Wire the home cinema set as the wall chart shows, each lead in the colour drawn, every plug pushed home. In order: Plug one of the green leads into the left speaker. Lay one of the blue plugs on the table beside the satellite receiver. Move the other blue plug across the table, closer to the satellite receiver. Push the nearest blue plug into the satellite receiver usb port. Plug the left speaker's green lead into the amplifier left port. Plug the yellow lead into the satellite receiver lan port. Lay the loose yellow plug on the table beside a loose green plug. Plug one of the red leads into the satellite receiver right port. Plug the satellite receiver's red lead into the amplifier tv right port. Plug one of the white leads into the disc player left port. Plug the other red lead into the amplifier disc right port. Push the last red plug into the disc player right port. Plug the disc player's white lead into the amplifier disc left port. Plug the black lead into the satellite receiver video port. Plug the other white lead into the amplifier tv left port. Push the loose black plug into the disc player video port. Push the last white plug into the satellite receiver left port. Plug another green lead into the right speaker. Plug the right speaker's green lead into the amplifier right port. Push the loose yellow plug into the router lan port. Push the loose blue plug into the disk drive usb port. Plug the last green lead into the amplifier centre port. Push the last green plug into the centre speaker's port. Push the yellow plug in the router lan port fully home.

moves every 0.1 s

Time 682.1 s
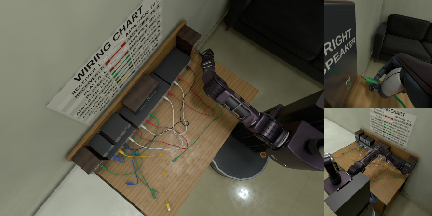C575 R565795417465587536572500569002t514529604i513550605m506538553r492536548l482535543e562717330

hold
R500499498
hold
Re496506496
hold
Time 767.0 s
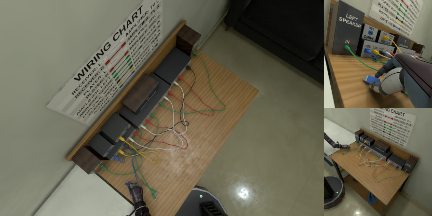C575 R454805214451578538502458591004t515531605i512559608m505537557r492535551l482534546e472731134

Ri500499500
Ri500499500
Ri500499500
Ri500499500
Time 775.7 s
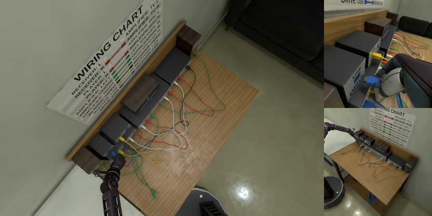C575 R436778256461587531562500579003t512530604i512554607m505538553r491536547l481535542e466718165

Rt501511496i502484496l501500501
Rr500499501
hold
hold
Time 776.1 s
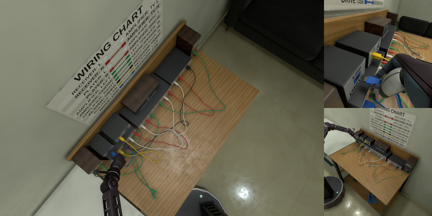C575 R436778256461587531562500579004t512529604i512554607m505538553r491536548l482535543e466718165

hold
hold
hold
R500500499502501505500
R499501499504501509500
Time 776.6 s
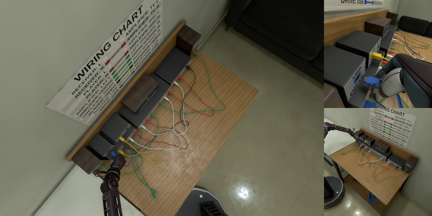C575 R436778256459585532562501578004t512529604i512554607m505538553r491536548l482535543e466718165

R498501499505501511500
R498501499505501511500
R499502499505501511500
R499502499505501510500
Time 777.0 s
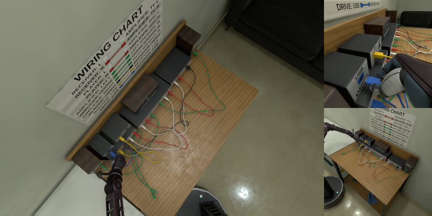C575 R434779256446575538563506578004t513529604i512554607m505538553r491536548l482535543e466719163

R500500500503501506500
R500499499501500503500
R501499499
hold
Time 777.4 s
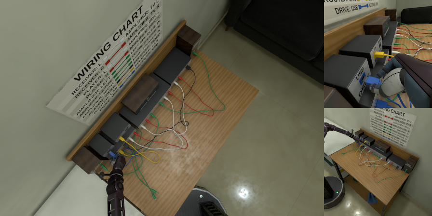C575 R434779256442571541563507577004t513529604i512554607m505538553r491536548l482535543e466719162

hold
hold
hold
hold
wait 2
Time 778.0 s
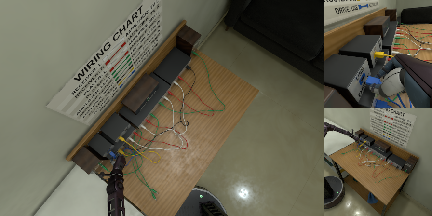C575 R434779256442571541563507577004t513529604i512554607m505538553r491536548l482535543e466719162

hold
hold
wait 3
R501499500
R500500501
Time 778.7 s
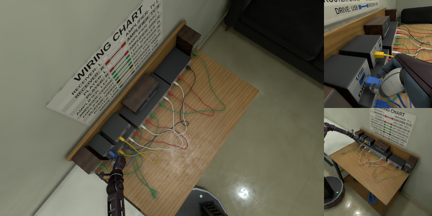C575 R434779256442571541563507577004t513529604i512554607m505538553r491536548l482535543e466719163

R499500502
R498499502
R498499501
R498499501t500512497
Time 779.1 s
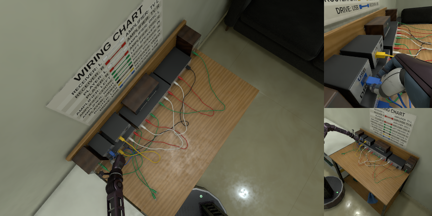C575 R433779257442571541563507577004t512529604i512554607m505538553r491536548l482535543e466720163

Rt501514495i503483495
Rt501517494i503482494r500501499
Rt502519493i503480494
Rt503520492i504479493l500500499
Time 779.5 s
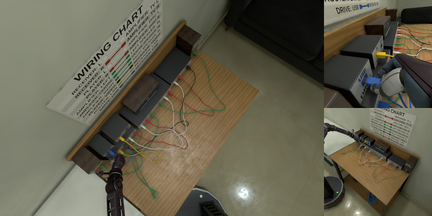C575 R432779258442571541563507577003t511530604i512554607m505538553r491536547l482535543e466720164

Rt504522491i504476492
R498499500i504475491
R496499500t504520492
R495499500t504517493i500471488
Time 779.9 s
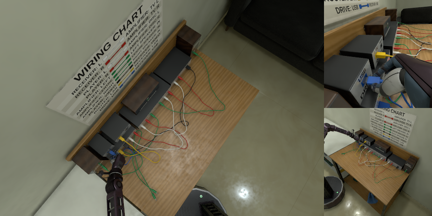C575 R433779258442571541563507577001t510532604i516555608m505538553r491537547l482535542e466721164

hold
hold
hold
hold
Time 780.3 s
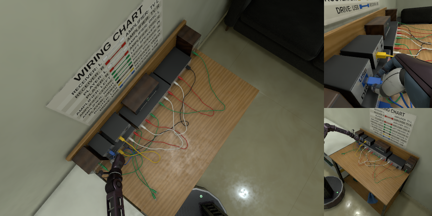C575 R432779258442571541563507577002t510531604i514554608m505538553r491537547l482535542e466721164

R494499498t506523490i505467485
R492499497t506524489i506466484
Ri506466484
hold
